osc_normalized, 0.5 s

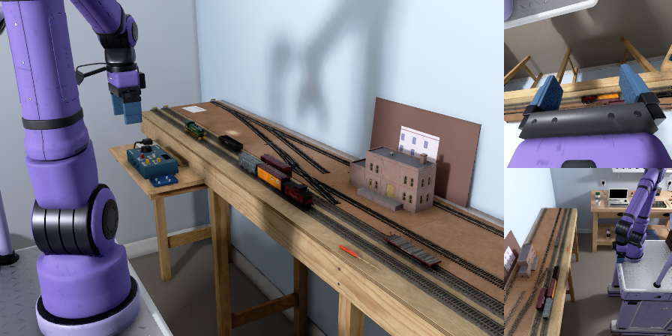R 416 234 302, 0 0 -100, 0 100 0, 94. Camera 133 -961 590, 43 84 -34, 88 -47 -3

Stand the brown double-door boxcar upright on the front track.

[0.165, 0.046, -0.052, 0.002, 0.001, -0.129, 0.05]
